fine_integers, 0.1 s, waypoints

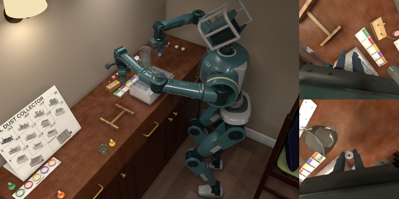R 439 -318 112, 0 0 -100, -84 -54 0, 24. L 599 43 154, 0 0 -100, 19 -98 0, 20. Base. Camera 169 1394 1359, 15 -70 -70, -99 -17 -4
43864,-31794,11163,27560,-15004,-22,2365,59867,4302,15387,31274,2920,58,1959,0,0,0

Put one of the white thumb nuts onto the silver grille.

45157,-26726,11463,27874,-14381,57,0,59814,4278,15385,31271,2793,124,1959,3,19,-8
